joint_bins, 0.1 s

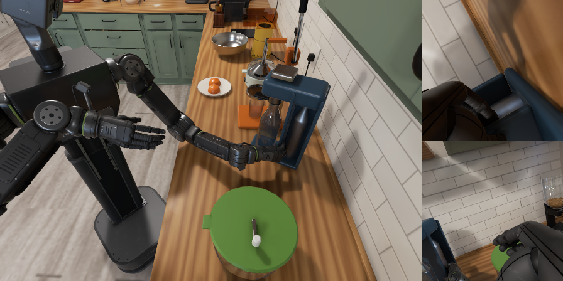R joints 80 28 -62 133 -133 66 -64, 403 103 364, -5 85 -53, 99 13 11, 81, tips 13 -10 103, 18 89 104, 3 90 105, -11 90 102, -24 88 86. L joints 23 19 3 78 -53 -64 -9, 551 542 70, -25 92 -29, -96 -26 -2, 6, tips 12 -29 104, 16 -48 106, 4 -48 105, -11 -49 103, -24 -49 92. Torso joints 811. Camera 840 -68 764, -52 46 -72, 67 75 -1

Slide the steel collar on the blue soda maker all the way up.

124 120 123 120 128 121 124 255 128 128 128 128 128 128 128 128 128 128 128 128 128 128 128 127 125 126 132 125 124 128 0 128 128 128 128 128 128 128 128 128 128 129 128 128 128 128 128
